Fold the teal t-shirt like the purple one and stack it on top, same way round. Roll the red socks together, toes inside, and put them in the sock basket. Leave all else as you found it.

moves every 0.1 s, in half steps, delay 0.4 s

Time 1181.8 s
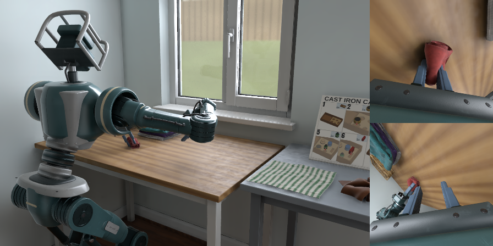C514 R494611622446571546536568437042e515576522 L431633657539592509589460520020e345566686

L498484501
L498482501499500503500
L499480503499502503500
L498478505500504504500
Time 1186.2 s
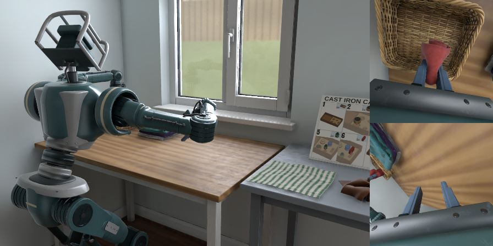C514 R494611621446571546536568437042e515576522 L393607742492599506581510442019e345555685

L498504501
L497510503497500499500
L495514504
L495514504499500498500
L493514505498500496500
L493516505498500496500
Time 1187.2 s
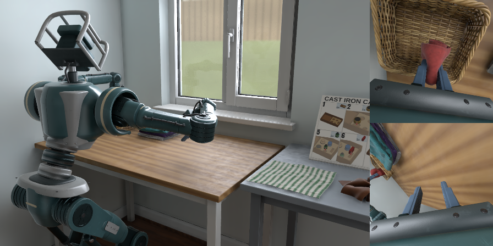C514 R494611621446571546536568437042e515576522 L391611743494600504581507442019e344557686

L490518508499500498500
L488516507
L484516509
L485516511
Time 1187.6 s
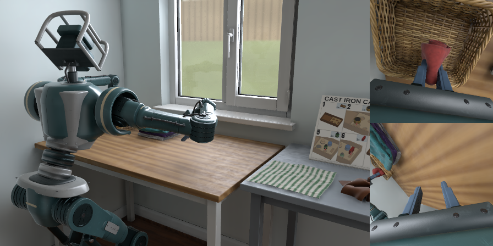C514 R494611621446571546536568437042e515576522 L389615745496600502581504442019e343559686

L484516513
L484514513
L484512513503500503500
L483510511504500505500
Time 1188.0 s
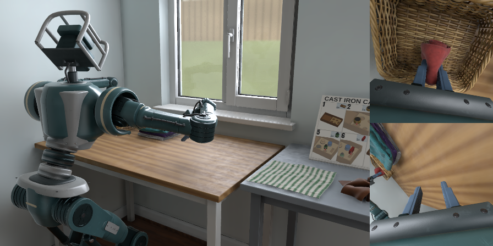C514 R494611621446571546536568437042e515576522 L386618747497600502581504442019e343561686

L481508512502500506500
L482508514505500507500e505496502
L484508513505500507500
L485506511504500505500
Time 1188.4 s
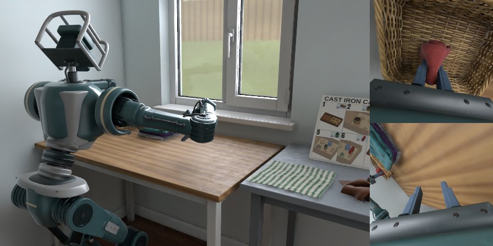C514 R494611622446571546536568437042e515576522 L383621749495600503581506442019e342563686

L487508510505500507500
L487506510506500508500
L487506510506500508500
L487506510507500508500
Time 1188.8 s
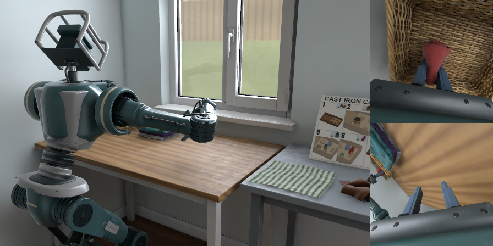C514 R494611621446571546536568437042e515576522 L379623752491599506581511442019e343563686

L489506509507500508500
L490504506506500508500
L492502506506500508500
L492502506505500507500
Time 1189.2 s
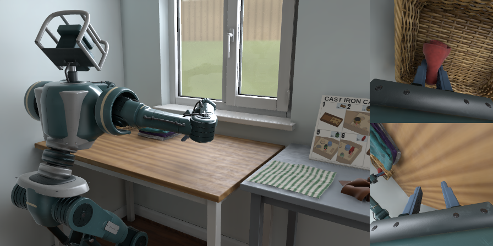C514 R494611621446571546536568437042e515576522 L376624754485598510580518443019e343563686

L492502506505500507500
L495504504505500507500
L499502503
hold
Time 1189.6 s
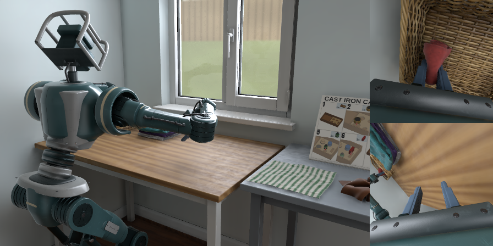C514 R494611622446571546536568437042e515576522 L373625756479597515579526444019e343563686

hold
L500500500
hold
hold
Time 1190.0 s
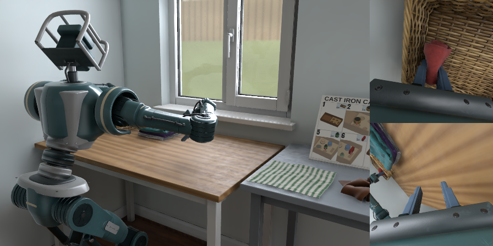C514 R494611621446571546536568437042e515576522 L372626757476595517578530445019e343563686

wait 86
L496502502502502504500
L495504504502502506500
L495506504502500506500
L495504504504500505500
L495502504
L496502502500500500510
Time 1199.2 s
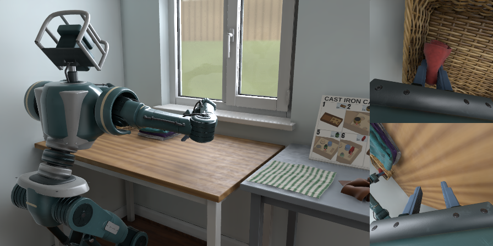C514 R494611621446571546536568437042e515576522 L372626757474595518577532444019e344564686

L503502497496500495500
L508500494494500490514
L508500494491500489500
L508500494492500490509
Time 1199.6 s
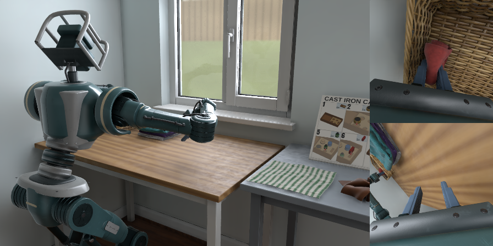C514 R494611621446571546536568437042e515576522 L371627758472594520576534445020e344564686

L510500494494500492500
L510500492494500492509
L508500493494500492500
L508500494495500493510
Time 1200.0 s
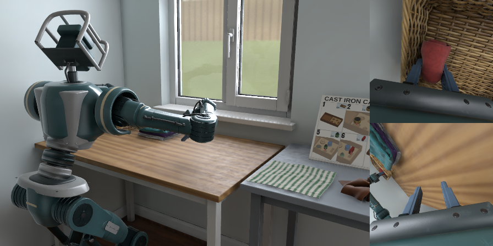C514 R494611621446571546536568437042e515576522 L372627757479597515578526443042e343564686

L508500494496500495500
L507500495497500497500
L503500497
L502500499499500498500
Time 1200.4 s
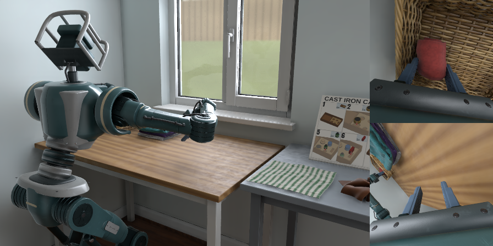C514 R494611621446571546536568437042e515576522 L375627755485598511580519442060e343565686

hold
L500500500
hold
hold
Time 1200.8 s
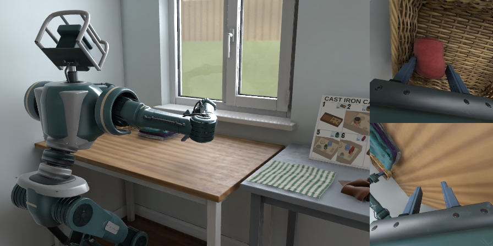C514 R494611621446571546536568437042e515576522 L376627754487599509580516442065e343565686

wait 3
L500496500
L500492500
L498490501
L498488501
L500484500
L500482500
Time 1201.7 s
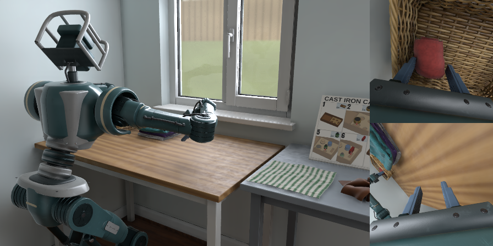C514 R494611622446571546536568437042e515576522 L376627754487599509580515442065e343565686

L500480500
L500478500e502482499
L499474498
L500472496
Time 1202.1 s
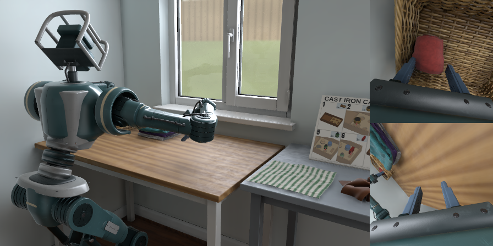C514 R494611622446571546536568437042e515576522 L376624754487599509580515442065e343564686

L500470494
L501468491
L500470489
L502470488499500498500
